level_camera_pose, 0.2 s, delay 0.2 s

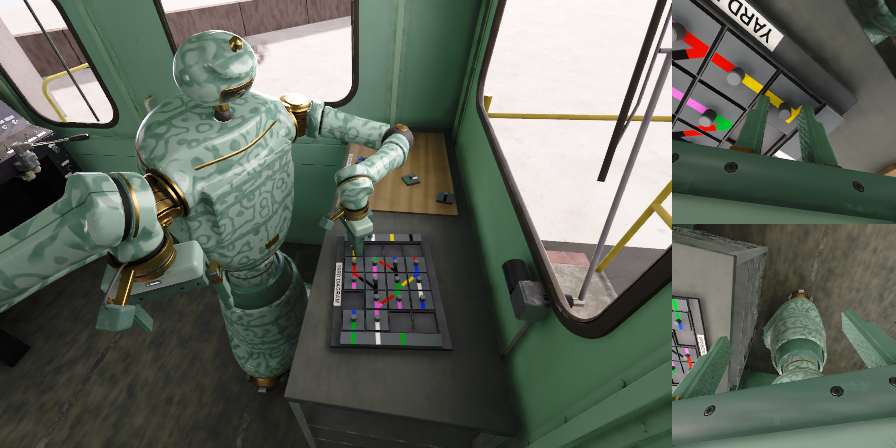R -247 412 249, 0 100 1, -96 1 -28, 110. L 19 628 567, 0 100 0, -39 0 92, 30. Base. Camera 662, -3 69 72, 100 5 0
R438603312500600501404501472110 L505657392500600500461500592030 B500500500

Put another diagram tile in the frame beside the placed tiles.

L505654393500600499461501592030
